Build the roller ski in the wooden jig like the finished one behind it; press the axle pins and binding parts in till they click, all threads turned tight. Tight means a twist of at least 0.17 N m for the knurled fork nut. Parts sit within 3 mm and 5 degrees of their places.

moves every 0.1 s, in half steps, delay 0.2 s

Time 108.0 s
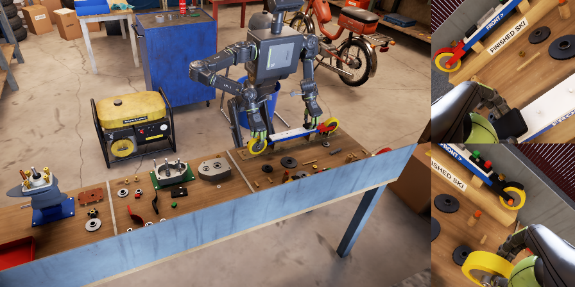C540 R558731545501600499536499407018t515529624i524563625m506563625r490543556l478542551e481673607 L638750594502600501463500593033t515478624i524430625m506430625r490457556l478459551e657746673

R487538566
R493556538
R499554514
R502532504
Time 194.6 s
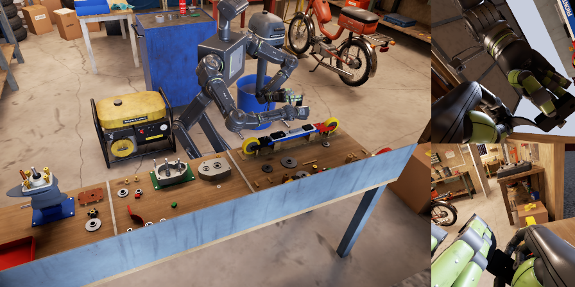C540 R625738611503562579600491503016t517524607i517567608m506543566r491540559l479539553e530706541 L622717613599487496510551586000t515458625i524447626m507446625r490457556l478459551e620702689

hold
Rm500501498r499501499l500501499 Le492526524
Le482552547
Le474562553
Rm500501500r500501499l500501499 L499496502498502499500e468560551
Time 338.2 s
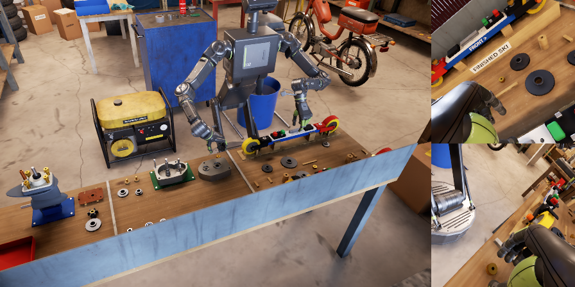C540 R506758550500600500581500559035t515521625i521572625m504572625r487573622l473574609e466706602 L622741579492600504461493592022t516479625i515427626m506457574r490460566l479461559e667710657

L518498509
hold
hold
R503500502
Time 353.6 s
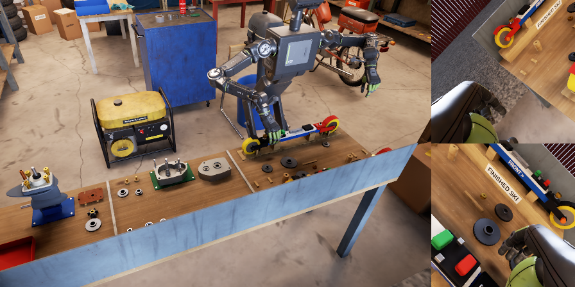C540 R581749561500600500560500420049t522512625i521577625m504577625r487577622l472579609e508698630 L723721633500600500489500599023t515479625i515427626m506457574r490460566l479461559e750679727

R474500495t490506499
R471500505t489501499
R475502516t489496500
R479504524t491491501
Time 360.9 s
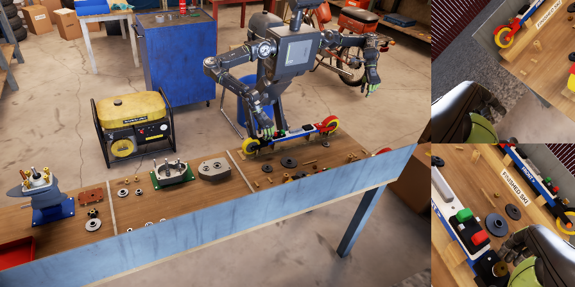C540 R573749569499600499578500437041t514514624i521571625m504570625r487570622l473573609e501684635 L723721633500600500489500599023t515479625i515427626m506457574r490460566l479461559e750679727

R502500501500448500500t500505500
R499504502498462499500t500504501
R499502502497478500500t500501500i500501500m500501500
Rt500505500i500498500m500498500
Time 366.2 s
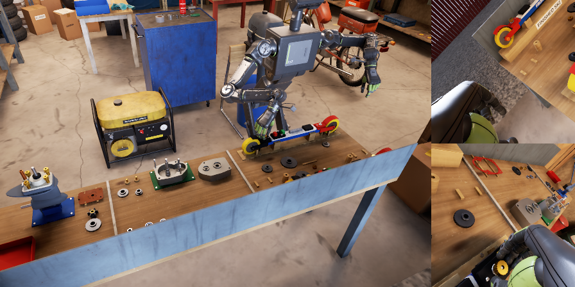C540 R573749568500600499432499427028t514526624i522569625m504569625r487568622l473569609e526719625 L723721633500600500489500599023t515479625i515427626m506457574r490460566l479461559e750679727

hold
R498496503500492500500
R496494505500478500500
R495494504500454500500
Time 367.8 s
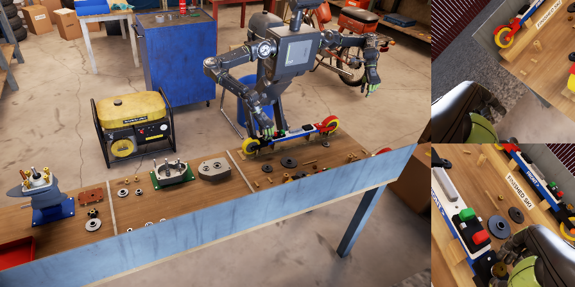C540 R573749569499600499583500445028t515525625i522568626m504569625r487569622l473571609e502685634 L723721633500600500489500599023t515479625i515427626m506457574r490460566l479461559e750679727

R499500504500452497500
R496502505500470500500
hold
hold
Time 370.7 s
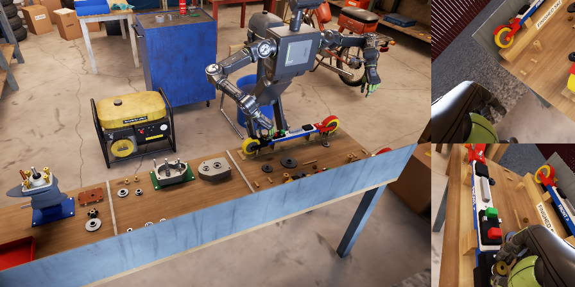C540 R572750568500600499598500479022t516529624i522565626m504567625r487560622l472562610e505692631 L723721633500600500489500599023t515479625i515427626m506457574r490460566l479461559e750679727

Rt499505500i499493499m500495500r500494500l500494500
R500496503
R500496503502500501500i500498499m500495500r500494500l500494500
Rt500500499m500495500r500494500l501495500
R499498502t501506498i500495498m500499499r500502500l500502500
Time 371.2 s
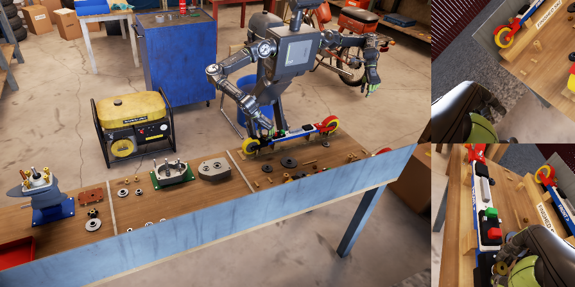C540 R572749569500600500598500479017t515531625i521563626m504563625r487555622l472556610e505692631 L723721633500600500489500599023t515479625i515427626m506457574r490460566l479461559e750679727

Rt501511497i499492499m500499499
Rt501512497i499492498
R499498502m500498499
Rm500497499
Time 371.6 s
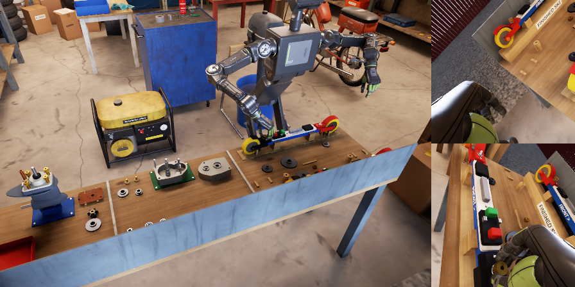C540 R572749569500600500598500479015t515533624i521562626m504563625r487557622l472558610e505692631 L723721633500600500489500599023t515479625i515427626m506457574r490460566l479461559e750679727

R500498500500506500500t501513496i500491497m500496498
R499498502499532502500t502523492i499486496m500494498
R499500502499562502500t504531486i499481493m500492496
R499500502500572500500t505532485i498480492m501491496
R499498502498568499500t508535483i498478491m501489495
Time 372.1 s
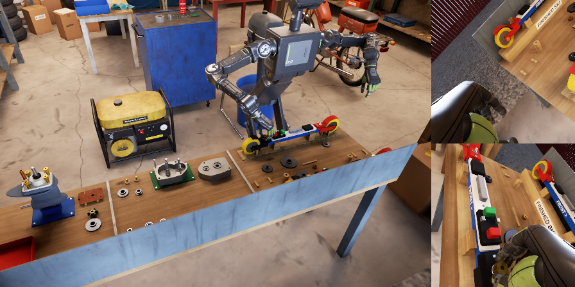C540 R572750569499600500593501463014t514534624i522562626m504563625r487557622l472558610e503687633 L723721633500600500489500599023t515479625i515427626m506457574r490460566l479461559e750679727

R500498500498566499500t509536482i498477491m501487495
R498498499500560500500t510535482m501486494e499504504
R496498499500552500500t511536482i499478491
R496498499500548500500t513535482
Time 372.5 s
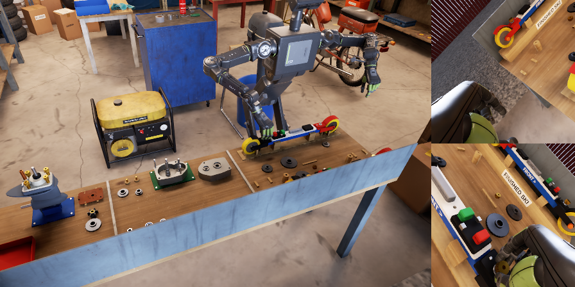C540 R573750569500600499564499423012t510535623i522560625m504565625r487557622l472558610e501683635 L723721633500600500489500599023t515479625i515427626m506457574r490460566l479461559e750679727

R496498499499546502500
R496498499500536503500
R496498499502526501500t515535482m500484494
R496498499500520500500
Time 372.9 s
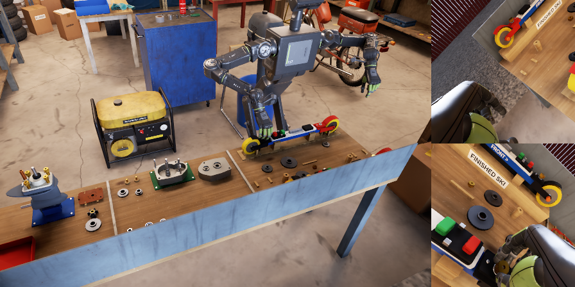C540 R573749569500600499535499406011t509536623i524559625m505565625r487557622l472558610e502689635 L723721633500600500489500599023t515479625i515427626m506457574r490460566l479461559e750679727

R496498499499516502500
R494498501500516503500t516535481m500484493
R494498501502518501500
R493498500502518501500
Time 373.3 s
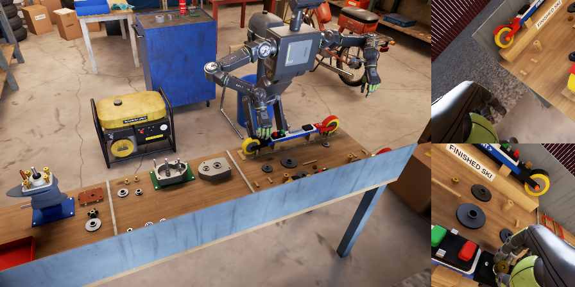C540 R573749569500600498523498403011t510536623i524559625m504565626r487557622l472558610e503692635 L723721633500600500489500599023t515479625i515427626m506457574r490460566l479461559e750679727

R490500500502516501500t496522487i497482491m501487495r500498500l500498500
R491500505502516501500t495519490
R491500505502518501500i498481492
R489500504503518502500t496519489r500498500
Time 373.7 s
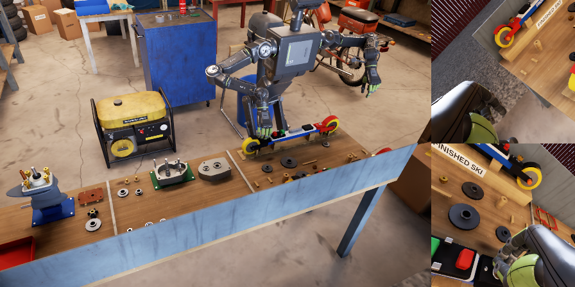C540 R574749568501600498511498401000t525552617i521556624m504561625r487556622l472557610e505696634 L723721633499600500489500599023t515479625i515427626m506457574r490460566l479461559e750679728

R489500504503516502500i499479491m501488495l501499500
Rt495519488m501487495r500498500
Ri498478490
Rl500499500
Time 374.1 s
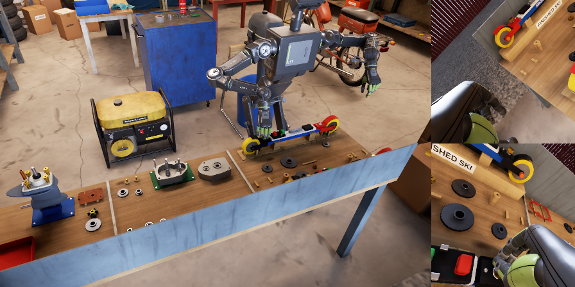C540 R574749568501600498500498400000t526553618i522558625m504561625r487554622l472556610e506700634 L723721633500600500489500599023t515479625i515427626m506457574r490460566l479461559e750679728

hold
Rt497519488
R495500504502500501500t494509495i499485494m500492496r500504500l499503500
R498498503500500500500t491489503i500499498m499501498r500510500l499510500
R498498503t489474507i500509500m499507500r500511499l500511500
Rt489473506i500510500m499508500r500510499l500509500
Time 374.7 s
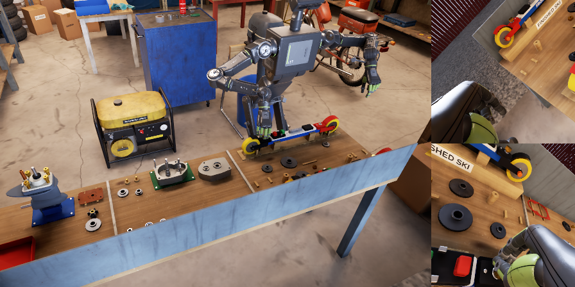C540 R574749568501600498500498400000t526553618i521558625m505561625r487555622l472556610e507700633 L723721633500600500489500599023t515479625i515427626m506457574r490460566l479461559e750679728

R496500505t489473507m500507501r500508500l501508500
Rt488474504m500503500
R495504504t491483501
R496498502500498500500t499498500
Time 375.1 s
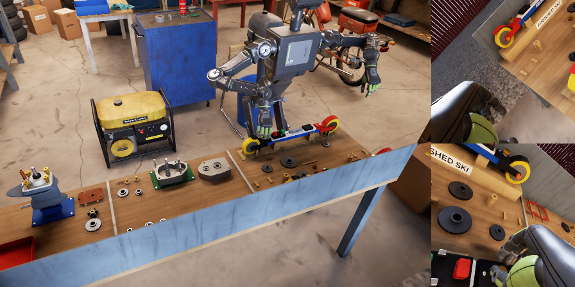C540 R574748568501600498499498400025t517528624i521567625m504569625r487567621l472568610e507700633 L723721633500600500489500599023t515479625i515427626m506457574r490460566l479461559e750679727

R496496505502486501500t502504500m500499500
R495498506502468501500t503507500
R494500505502440501500
R498498503502416501500
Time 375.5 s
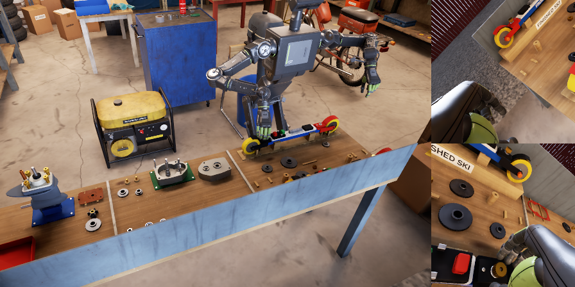C540 R573748568500600499507499400031t514522624i521568625m504569625r487569622l473570610e504695634 L723721633500600500489500599023t515479625i515427626m506457574r490460566l479461559e750679727

R499496502500416500500
R498496499498428499500
R498496499500432497500
R500498500500432497500
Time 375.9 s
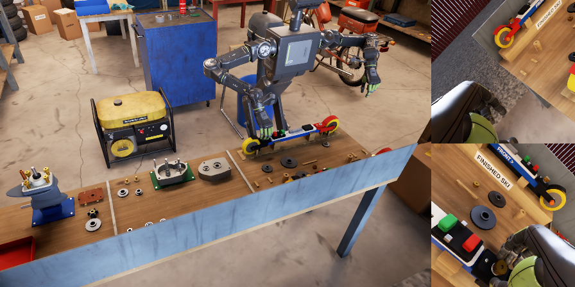C540 R572749569499600500559500419028t515525624i521568625m504568625r487569622l473570610e501683635 L723721633500600500489500599023t515479625i515427626m506457574r490460566l479461559e750679727

R502498501498432499500
R502498501500436500500
R502500501500448500500
R500502500498462499500
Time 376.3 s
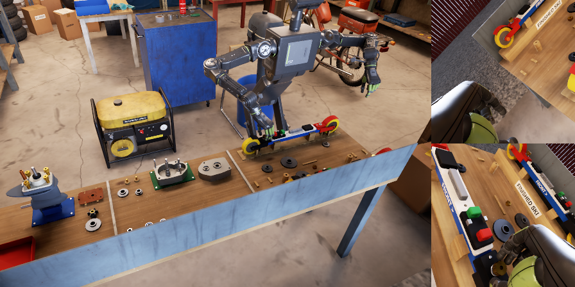C540 R572749569500600499590500457027t515525624i521568625m504568625r487569622l473570610e503689633 L723721633500600500489500599023t515479625i515427626m506457574r490460566l479461559e750679727

hold
R500498503500494500500
R500498503
hold
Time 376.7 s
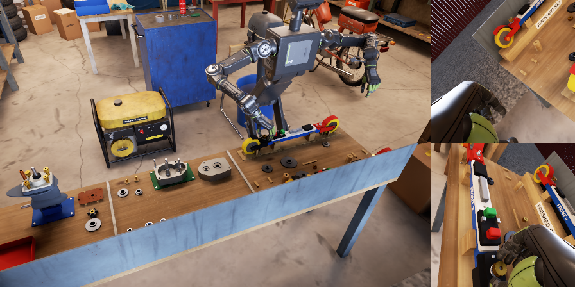C540 R572749568500600499598500478027t515525624i521568625m504568625r487569622l473570610e505693631 L723721633500600500489500599023t515479625i515427626m506457574r490460566l479461559e750679727

Rt500504500i500495500m500495500r500495500l500495500
hold
Rt500504500m500495500r500495500l500495499
Rt500504500i500495500m500495500r500495500l500494499
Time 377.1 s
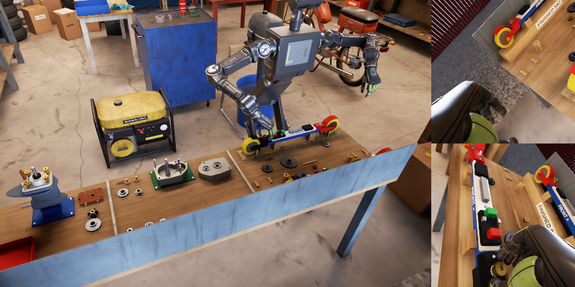C540 R572749568500600499598500479024t515527624i521566625m504566625r487567622l473568610e505693631 L723721633500600500489500599023t515479625i515427626m506457574r490460566l479461559e750679727

Rt500504500i500495500m500495500r500495500l500494500
Rt500499500i500499500m500495500r500495500
Rt500502499i500498499m500500499r500495500l500496500
Rt501508498i500496499m500499499
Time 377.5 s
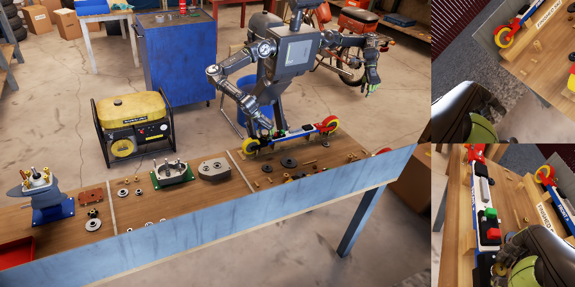C540 R573749568500600499598500479016t515530625i521562626m504561626r487560622l472561609e505693631 L723721633500600500489500599023t515479625i515427626m506457574r490460566l479461559e750679727

Rt501513497i500494498
Rt501511497m500498499
Ri499493498m500496499r500499500l500499500
hold
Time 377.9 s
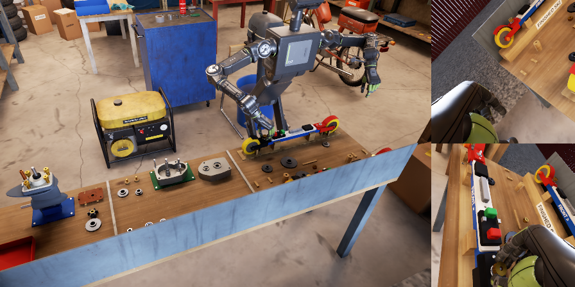C540 R572749568500600499598500479015t515531624i521562626m504561625r487556622l472558609e505693631 L723721633500600500489500599023t515479625i515427626m506457574r490460566l479461559e750679727

hold
Rt501510498
hold
Rt501511497i500493498
Rt501512497i500492498
R499498502500510500500t501517495i499489497m501495498
R499500502500540503500t503528489i499484494m501492496
R498502503500568503500t504535483i498480491m501490495
R498500503500572500500t506536482i498479491m501489495
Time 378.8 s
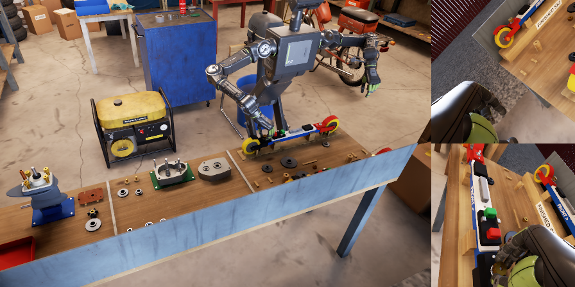C540 R572749568500600500596500472014t514532624i521561626m504560625r487555622l472557609e504690633 L723721633500600500489500599023t515479625i515427626m506457574r490460566l479461559e750679727

R498500503498568499500t509536482i498479491m501487494e489476514
R496500499500562500500i500478491m501485494
R494500498500552500500t514535483m500484493
R494500498499540502500t515535483
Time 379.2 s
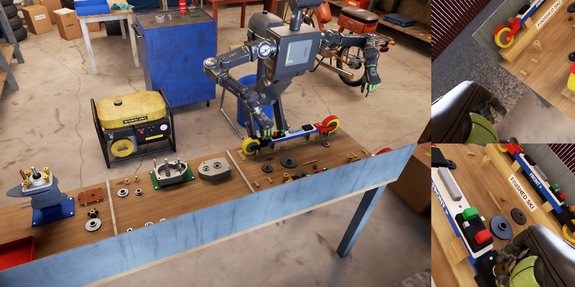C540 R573749569500600499571500429013t507534623i519561625m504563626r487555622l472557609e501684636 L723721633500600500489500599023t515479625i515427626m506457574r490460566l479461559e750679728

R499498502500488500500
Rt517534482
hold
Rt517535482
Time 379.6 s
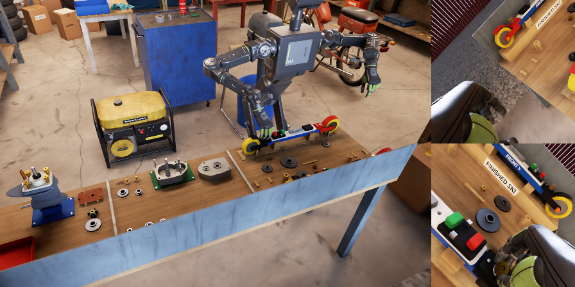C540 R573749569500600499564499423011t508535623i522559625m503562626r487555622l472557609e501684636 L723721633500600500489500599023t515479625i515427626m506457574r490460566l479461559e750679727

hold
Rt511522492i498487495m501490496
Rt501504499i500498499m500498499
Rt499499500i500502500m500502500r500502500l500502500
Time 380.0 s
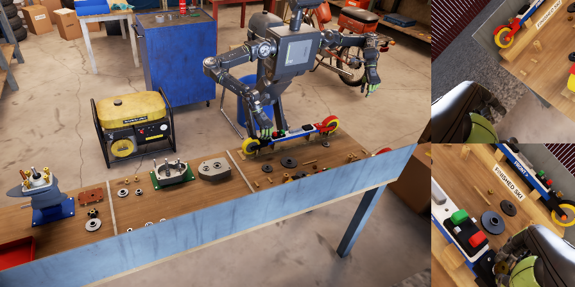C540 R573749569500600499565499424012t510534623i522560625m503562626r487555622l472557609e501684636 L723721633500600500489500599023t515479625i515427626m506457574r490460566l479461559e750679727

Rt499497500i500504500m500504500r500504500l500504500
R499498502500500500500t501493500i500506500m500506500r500510500l501508500
Rt505493501i499506500m501505500r500511500l500509500
Rt505495501i499503500m501501500r500508500l500508500
Rt505499501
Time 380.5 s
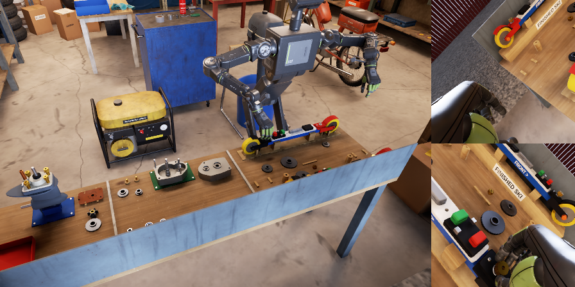C540 R573749569500600500565499424022t509529623i522565625m502568626r487562622l473563609e501684636 L723721633500600500489500599023t515479625i515427626m506457574r490460566l479461559e750679727

Rm501498499
hold
R500498500500494500500
R497498498499480502500
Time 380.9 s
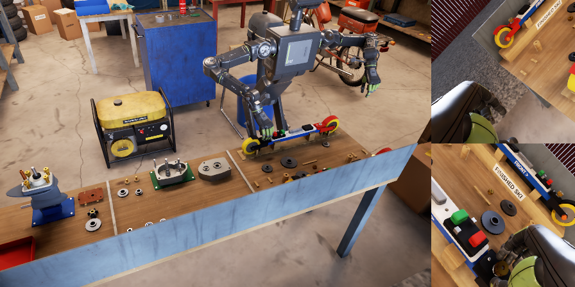C540 R573749569500600500565499424025t514526624i521567625m504567625r487567622l472569609e501684636 L723721633500600500489500599023t515479625i515427626m506457574r490460566l479461559e750679727

R497500498499468502500
R497500500500462500500
R500498500500466500500
R500498500500482500500
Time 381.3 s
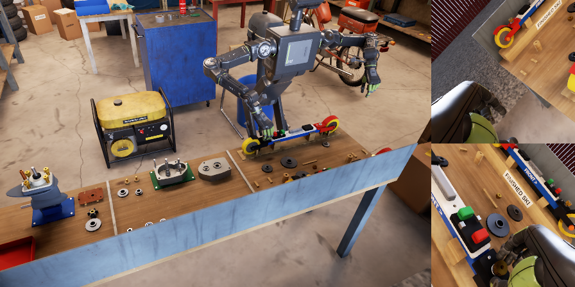C540 R572750569500600500579500438025t514527624i521567625m504567625r487567622l472569609e501685635 L723721633500600500489500599023t515479625i515427626m506457574r490460566l479461559e750679727

hold
hold
Rt501504500i500496500m500497500r500496500l500496500
Rt501505500i500495500m500496500r500495500l500495500
R499496502t500505500i500495500m500496500r500495500l500495500
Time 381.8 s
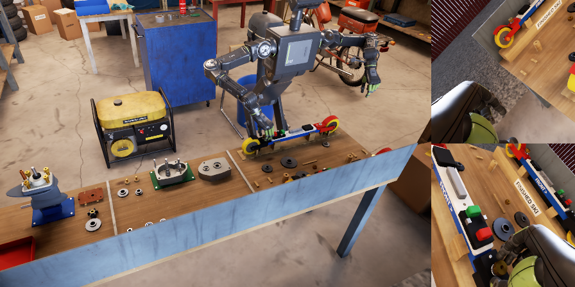C540 R572750568500600500583500445025t514527624i521567625m504567625r487567622l472569609e502686635 L723721633500600500489500599023t515479625i515427626m506457574r490460566l479461559e750679727

Rt500504500i500499500m500496500r500494500l500495500
Rt500504500m500496500r500494500l500495500
Rt500499500m500495500r500494500l500495500
Rt500505499i499495499m500500499r500498500l500498500
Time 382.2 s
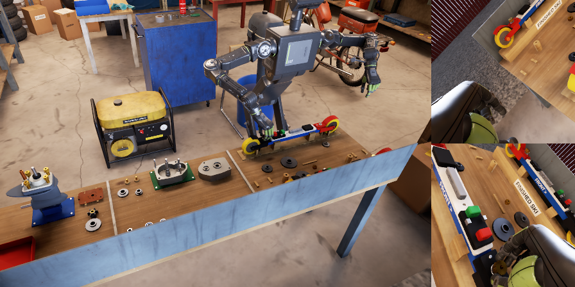C540 R572749568500600500583500445017t515531625i522564626m504563625r487561622l472563609e502686635 L723721633500600500489500599023t515479625i515427626m506457574r490460566l479461559e750679727

Rt501510497i499492498m500499499
Rt501511497
Rt501511497i500492498m500497499r500499500l500499500
R499500502
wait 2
